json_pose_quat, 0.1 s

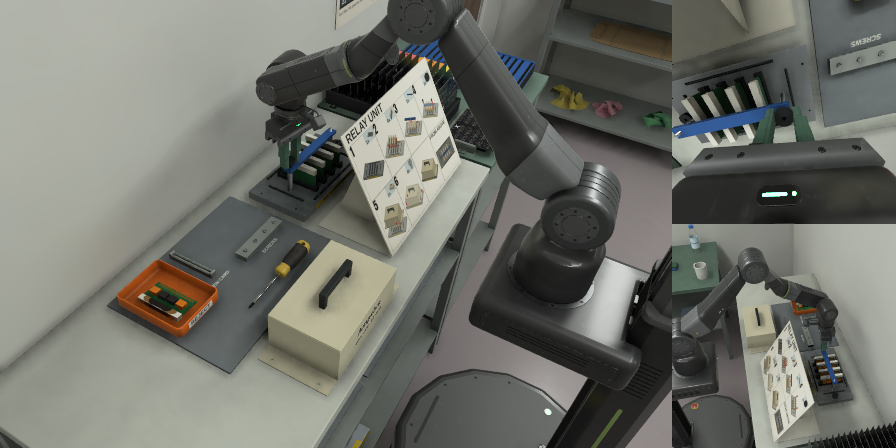R 681 -26 115, 1 0 -100, 17 99 0, 25. Base. Camera 74 901 934, 34 -66 -68, -87 -50 5
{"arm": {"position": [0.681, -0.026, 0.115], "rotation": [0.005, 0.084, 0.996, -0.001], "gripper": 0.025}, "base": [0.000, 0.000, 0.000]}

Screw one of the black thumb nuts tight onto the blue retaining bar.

{"arm": {"position": [0.678, -0.028, 0.108], "rotation": [-0.001, 0.085, 0.996, 0.000], "gripper": 0.000}}
